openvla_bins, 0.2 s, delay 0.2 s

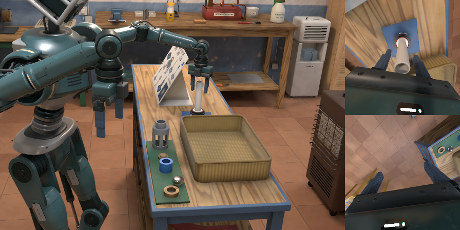R -161 20 1109, -4 91 41, 27 -39 88, 110. L 130 -124 2071, -4 91 41, 88 22 -41, 59. Base. Camera 899, 4 -91 -41

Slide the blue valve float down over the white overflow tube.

128 128 128 128 128 128 255 125 112 108 131 133 126 151 128 128 128
